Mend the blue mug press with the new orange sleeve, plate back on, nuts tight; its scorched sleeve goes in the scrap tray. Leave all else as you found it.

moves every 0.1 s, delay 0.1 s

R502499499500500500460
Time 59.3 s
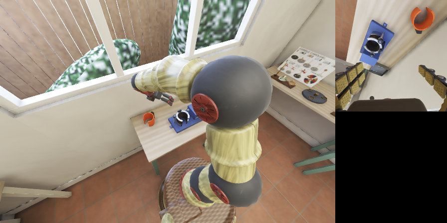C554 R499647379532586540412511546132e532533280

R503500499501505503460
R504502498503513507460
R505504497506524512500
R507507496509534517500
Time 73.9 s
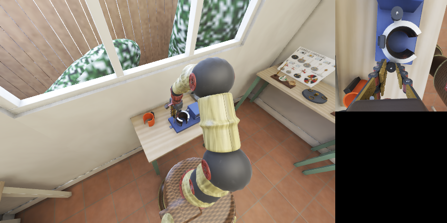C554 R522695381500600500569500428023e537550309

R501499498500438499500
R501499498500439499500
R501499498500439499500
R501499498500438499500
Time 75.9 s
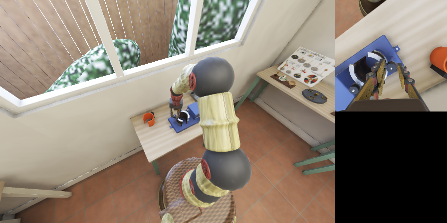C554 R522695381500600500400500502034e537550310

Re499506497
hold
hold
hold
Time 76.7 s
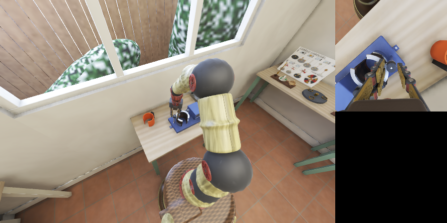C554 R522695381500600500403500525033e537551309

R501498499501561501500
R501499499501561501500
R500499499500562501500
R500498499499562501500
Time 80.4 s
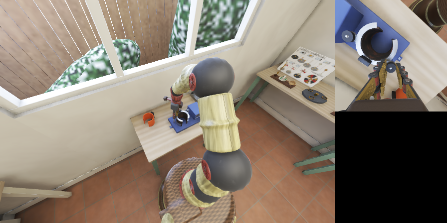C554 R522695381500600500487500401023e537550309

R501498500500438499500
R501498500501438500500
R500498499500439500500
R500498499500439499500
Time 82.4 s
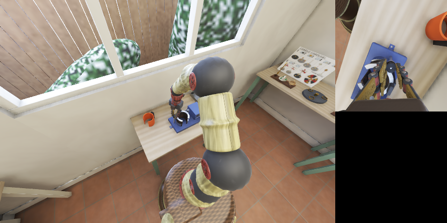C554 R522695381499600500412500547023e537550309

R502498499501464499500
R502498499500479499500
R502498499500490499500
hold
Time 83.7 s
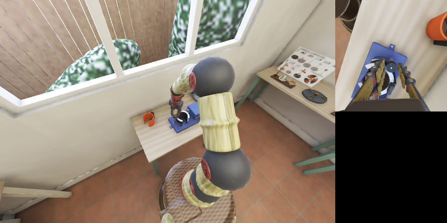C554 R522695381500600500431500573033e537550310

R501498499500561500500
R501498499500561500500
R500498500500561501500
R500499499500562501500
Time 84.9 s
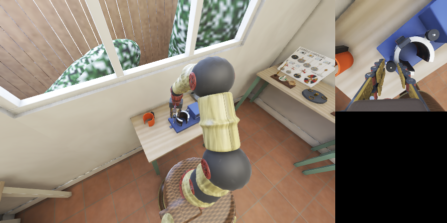C554 R522695381500600500597500476033e537549310

R501498499500562500500
R500498499500561501500
R500499499500561501500
R501499499500562501500
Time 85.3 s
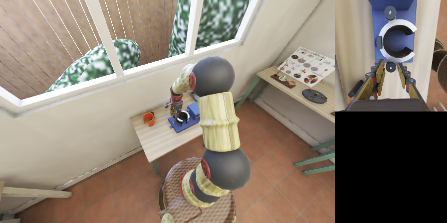C554 R522695381500600500531500405033e537549310

R501499499500562501500
R501498499500561501500
R500498499500560500500
R500498499500556500500
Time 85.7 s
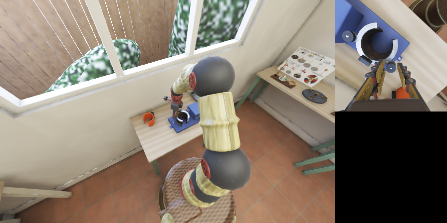C554 R522695381500600500445500416033e537549310

R500499499500550500485
R501499500500536501500
R501498500500521500500
R501498499500509500500
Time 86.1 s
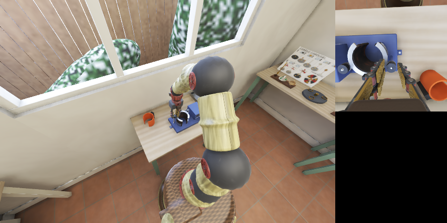C554 R522695381500600500411500455033e537549310

R500498499501503500500
Re500508498
hold
hold
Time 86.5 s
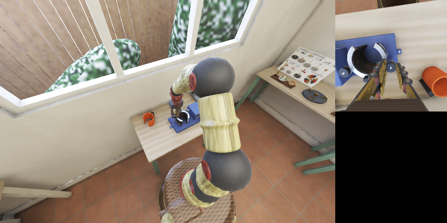C554 R522695381500600500409500459024e537550309

hold
R501499499500475500500
R501498499500450499500
R501498500500439499500
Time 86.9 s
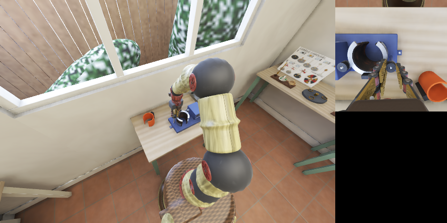C554 R522695381500600500428500431023e537550309

R501498500500439499500
R501498500501438500500
R501498500501438500500
R501498499500439499500
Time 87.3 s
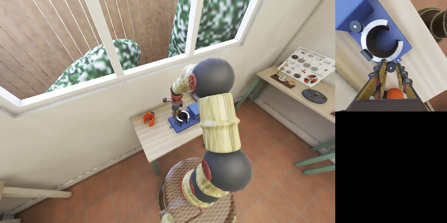C554 R522695381500600500498500400023e537550309

R501498499501439499500
R501498499501438500500
R501498499500438500500
R501498499500438499500
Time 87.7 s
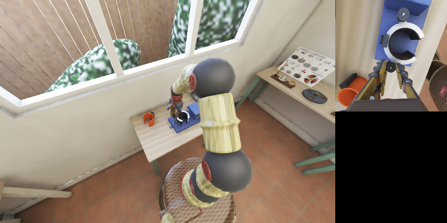C554 R522695381500600500577500436023e537550309

R501498499500439499500
R501498499500439499500
R501498499500438499500
R501498499500438499500
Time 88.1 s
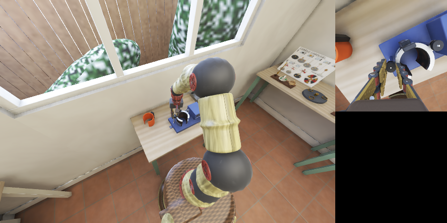C554 R522695381499600500598501520023e537550309

R501498498500438499500
R501498498501438499500
R501498498501438499500
R501498498501439498500
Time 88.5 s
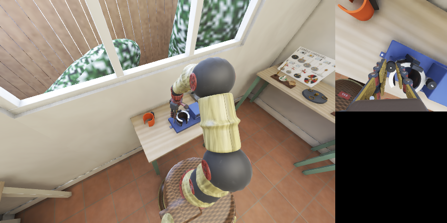C554 R522694381499600500545501589023e537550309

R501498498501439498500
R501498498500438499500
R501498498500438499500
R501498498500438499500
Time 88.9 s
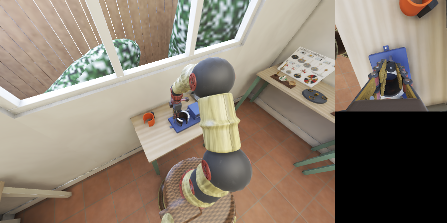C554 R522694381500600500449500586023e537550309

R502498499500439499500
R502498499500444499500
R502498499500451499510
R502498499500464499500
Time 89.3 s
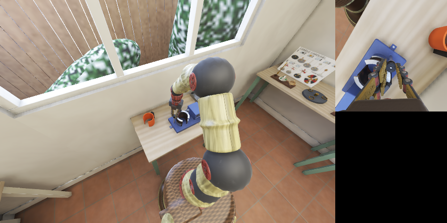C554 R522694381500600500405500530023e537550309

R502498499500478499500
R502498499500490499500
hold
hold
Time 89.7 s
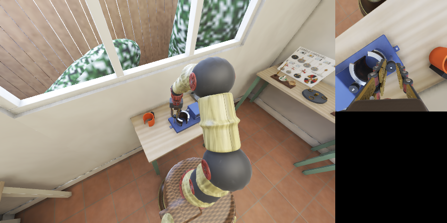C554 R522694381500600500400500501027e537550309

R500499499
hold
hold
hold
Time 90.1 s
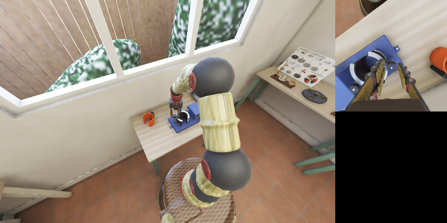C554 R522694381500600500400500502033e537550309

hold
R501498499501525501500
R501498499501550501500
R501498499500561501500
R500499499499561501500
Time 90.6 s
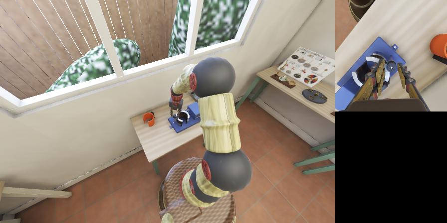C554 R522694381500600501407500536033e537549309

R500499499500561501500
R501499499500561500500
R501498499500562500500
R500498499500562501500
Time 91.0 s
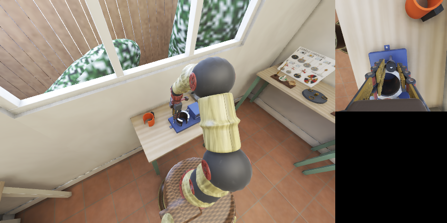C554 R522694381500600500469500595033e537549309

R500499499500561501500
R501499499500559501500
R501499499500549501500
R501498499500538501500
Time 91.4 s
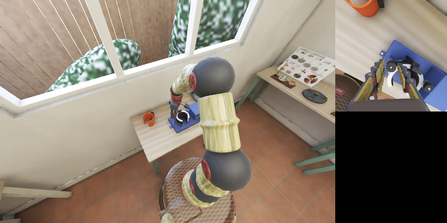C554 R522695381500600500554500584033e537549309

R501498499500533500500
R501498499500531500480
R500499499500525500500
R500499499500518501500
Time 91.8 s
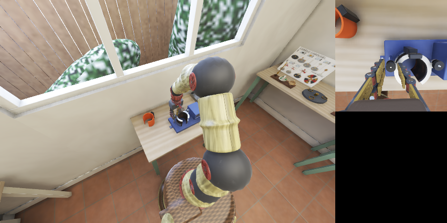C554 R522694381500600500589500546033e537549309

R500498499500509501500
R501498499500503500500
hold
hold
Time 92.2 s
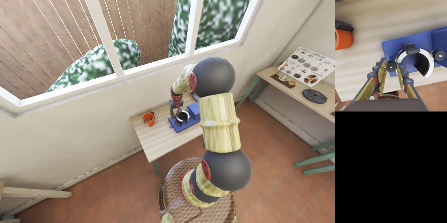C554 R522694381500600500595500530024e537549309

hold
hold
R501498499500475500500
R501497499500450500500
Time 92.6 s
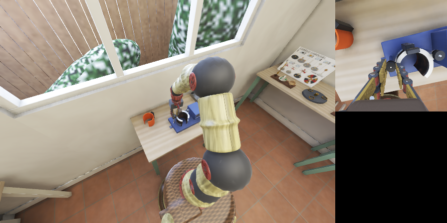C554 R522694381500600500594500533023e537549309

R500496499500439499500
R500495499500439499500
R500495499500439499500
R500495499500438499500
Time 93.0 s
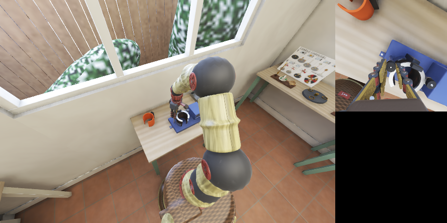C554 R522694381500600500535500594023e537549308

R500495499500438499500
R501495498501438499500
R501495498501439500500
R501495498500441500500
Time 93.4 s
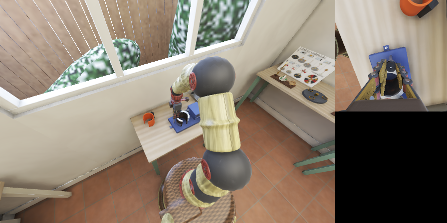C554 R522694381500600500458500591023e537549308

R501495498500451499500
R501498499500462499500
R501500499500467500500
R501500499500468500500
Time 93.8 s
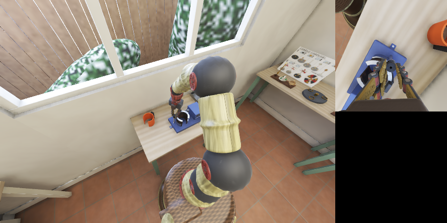C554 R522693381500600500409500541023e537549309

R501499499500475500500
R501499498500483499500
R501499498500491500500
hold
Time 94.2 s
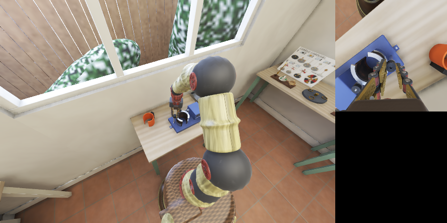C554 R522693381500600500400500503023e537549308

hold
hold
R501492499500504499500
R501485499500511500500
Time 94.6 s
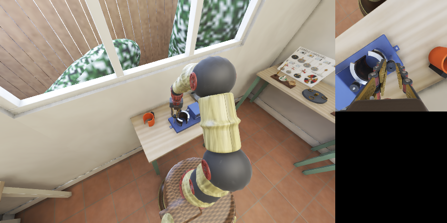C554 R522693381499600500400499502023e537549308

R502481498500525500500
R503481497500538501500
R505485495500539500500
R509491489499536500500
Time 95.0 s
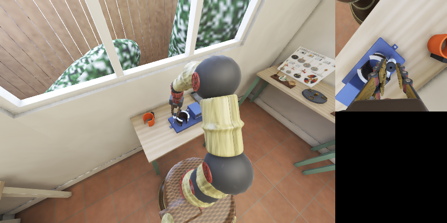C554 R522686381500600501409499541024e538545304

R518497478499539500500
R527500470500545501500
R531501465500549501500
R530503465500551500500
